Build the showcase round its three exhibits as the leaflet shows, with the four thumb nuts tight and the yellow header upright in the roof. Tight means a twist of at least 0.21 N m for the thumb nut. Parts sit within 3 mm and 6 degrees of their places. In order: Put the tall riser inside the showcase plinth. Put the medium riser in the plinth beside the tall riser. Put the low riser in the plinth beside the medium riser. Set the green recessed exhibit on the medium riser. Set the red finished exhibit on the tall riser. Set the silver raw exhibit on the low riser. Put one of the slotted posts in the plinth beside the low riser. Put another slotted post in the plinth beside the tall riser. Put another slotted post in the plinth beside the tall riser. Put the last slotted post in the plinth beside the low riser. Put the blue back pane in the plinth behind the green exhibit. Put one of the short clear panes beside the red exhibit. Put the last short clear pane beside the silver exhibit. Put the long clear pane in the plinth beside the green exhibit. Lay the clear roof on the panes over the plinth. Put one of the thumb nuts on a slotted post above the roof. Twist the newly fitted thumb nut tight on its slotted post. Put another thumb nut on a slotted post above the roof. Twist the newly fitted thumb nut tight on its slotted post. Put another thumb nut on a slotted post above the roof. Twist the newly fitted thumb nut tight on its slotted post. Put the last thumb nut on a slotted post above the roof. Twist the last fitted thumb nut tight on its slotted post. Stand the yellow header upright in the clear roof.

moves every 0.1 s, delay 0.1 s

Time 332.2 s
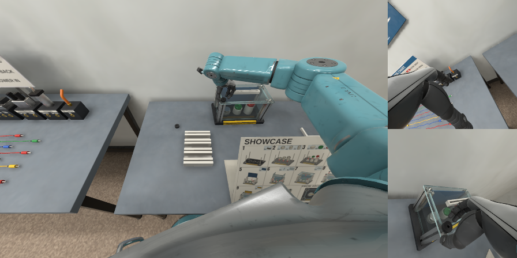C552 R539603381500600500582500557044t515518624i524576625m506577625e577544323 L382544283500600500535500406096t515512623i521394624m504394625e371544210 E480552

R500480500
R500490500
hold
hold
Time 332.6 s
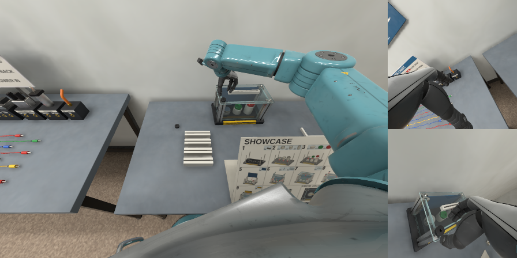C552 R539595381500600500582500557044t515518624i524576625m506577625e577541323 L382544283500600500535500406096t515512623i521394624m504394625e371544210 E480552

B500500501
B499499509
B498496524
B497494541
B496492555
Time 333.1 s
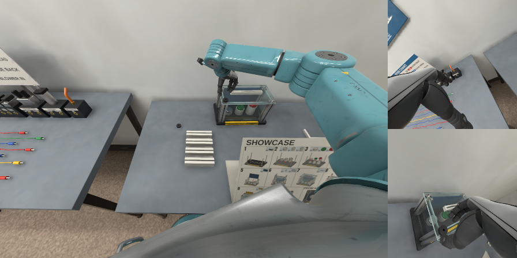C552 R539595381500600500582500557044t515518624i524576625m506577625e577541323 L382544283500600500534500406096t515512623i521394624m504394625e371544210 E480552

B496491563
B495490566
B495491563
B496492555
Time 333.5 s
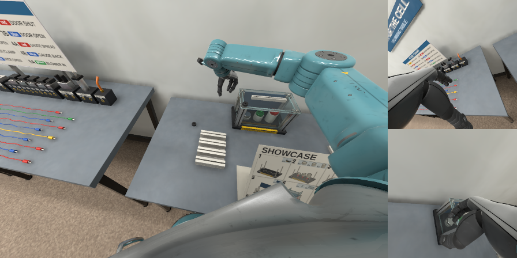C552 R539595381500600500582500557044t515518624i524576625m506577625e577541323 L382544283500600500535500406096t515512623i521394624m504394625e371544210 E480552

B497494543
B498496527
hold
hold
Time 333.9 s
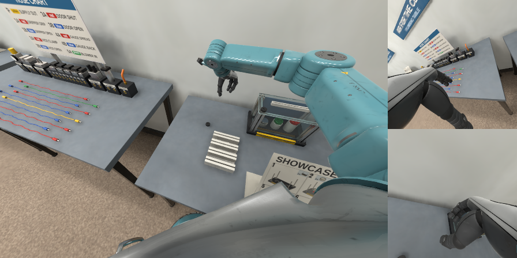C552 R539595381500600500582500557044t515518624i524576625m506577625e577541323 L382544283500600500534500406096t515512623i521394624m504394625e371544210 E480552

hold
hold
hold
hold
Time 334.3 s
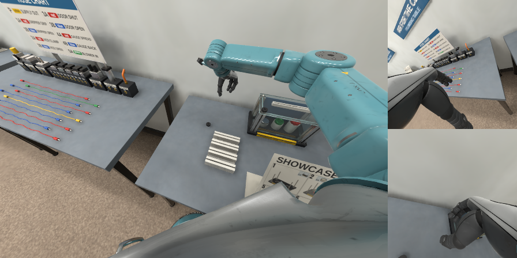C552 R539595381500600500582500557044t515518624i524576625m506577625e577541323 L382544283500600500535500406096t515512623i521394624m504394625e371544210 E480552

hold
R498505499500496500500
R496510498500492500500
R495516497500488500500
R494519497500485500500
